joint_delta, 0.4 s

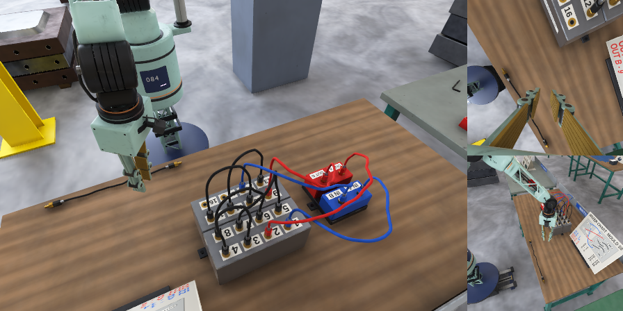R joints 10 44 94 -8 44 -60, 827 -172 137, -6 -9 -99, 83 -56 0, 30. Torso joints 153. Base. Camera 1355 -116 721, -63 26 -73, 41 91 -3

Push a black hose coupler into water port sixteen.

R467525566148543659500 B500500500
